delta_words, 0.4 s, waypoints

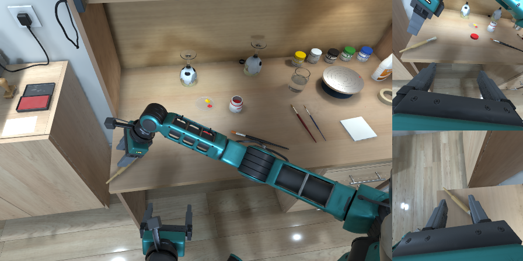R -215 679 392, -56 83 -7, -22 -7 97, 49. L -56 668 216, 3 50 87, 100 0 -4, 94. Camera 771, 2 81 59, 100 -2 0

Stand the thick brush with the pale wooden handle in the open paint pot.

R down 27 L down 28 tipaway 0
